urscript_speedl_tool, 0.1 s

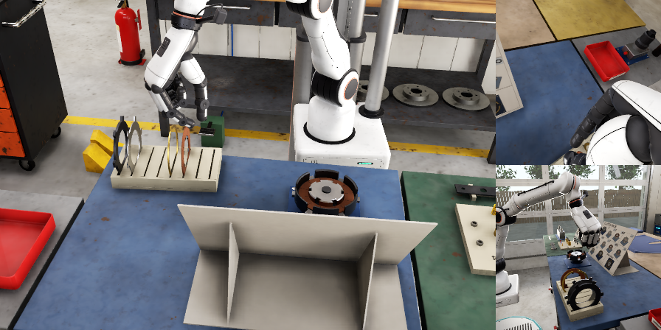R -114 621 983, 36 93 0, -83 32 -45, 0, tips 22 50 176, 23 79 176, 9 62 105, -14 57 93, -30 56 84. Base. Camera 850, 0 61 79, 100 -1 0

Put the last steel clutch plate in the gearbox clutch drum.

speedl(in_tool([-0.125, 0.107, -0.025, -0.29, -0.10, 0.44]), a=5)
rq_move(250)
set_thumb([0.000, 0.000, 0.000])
set_index([0.000, 0.000, 0.000])
set_middle([0.000, 0.000, 0.000])
set_ring([0.000, 0.000, 0.000])
set_little([0.000, 0.000, 0.000])
set_base([0.000, 0.000, 0.00])
